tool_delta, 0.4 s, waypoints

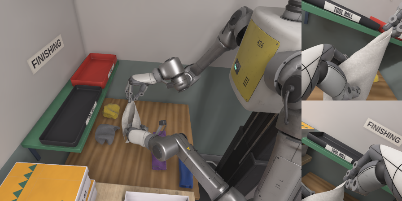R -68 514 584, -39 91 -16, -92 -39 2, 0, tips 17 43 135, 25 54 136, 7 52 136, -11 52 131. L -37 645 537, -1 53 85, 100 0 1, 25, tips 15 -30 134, 25 -71 135, 6 -71 135, -11 -67 131. Base. Camera 885, 3 66 75, 100 -4 0

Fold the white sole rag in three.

R500500500500500500501t503521493i496488496m499494497r500500500 L500500500500500500499t500500500i500500500m500500500r500500500
